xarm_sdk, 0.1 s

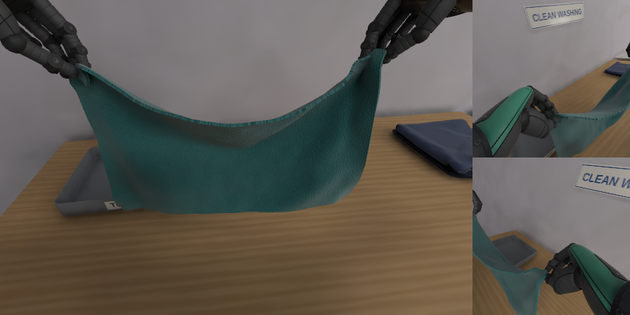R 529 -210 392, -1 47 -88, 86 45 23, 0, tips 15 42 123, 21 58 126, 4 51 124, -13 49 122, -28 51 109. L 471 214 395, 15 -47 -87, -96 15 -24, 1, tips 15 -41 122, 21 -57 125, 4 -56 124, -12 -52 121, -27 -54 109. Base. Head 0 27. Camera 165 0 474, 80 0 -60, 0 -100 0
right.set_servo_cartesian([529.3, -210.3, 392.0, 165.1, -24.3, 123.7])
right.set_gripper_position(0)
right.move_thumb(15.4, 41.7, 122.9)
right.move_index(21.3, 57.6, 126.1)
right.move_middle(4.2, 51.4, 123.6)
right.move_ring(-12.7, 49.4, 122.0)
right.move_little(-27.7, 51.0, 109.3)
left.set_servo_cartesian([470.6, 213.6, 395.1, -164.5, -25.1, -105.4])
left.set_gripper_position(11)
left.move_thumb(14.9, -40.5, 122.4)
left.move_index(21.0, -57.3, 124.8)
left.move_middle(3.8, -56.2, 124.2)
left.move_ring(-12.4, -52.2, 121.5)
left.move_little(-27.1, -54.3, 109.0)
base.move(0.0, 0.0, 0.0)
head.move(0.0, 27.1)

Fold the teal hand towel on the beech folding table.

right.set_servo_cartesian([529.2, -210.4, 392.2, 165.0, -24.3, 123.7])
right.move_thumb(16.2, 50.9, 119.9)
right.move_index(20.4, 46.4, 122.1)
right.move_middle(4.2, 51.3, 123.6)
right.move_ring(-12.7, 49.3, 122.1)
right.move_little(-27.6, 51.4, 109.3)
left.set_servo_cartesian([470.5, 213.7, 395.3, -164.5, -25.0, -105.4])
left.set_gripper_position(0)
left.move_thumb(16.8, -48.7, 119.4)
left.move_index(20.1, -50.9, 122.7)
left.move_middle(4.0, -53.9, 123.4)
left.move_little(-27.0, -54.2, 109.0)
base.move(0.0, 0.2, 0.0)
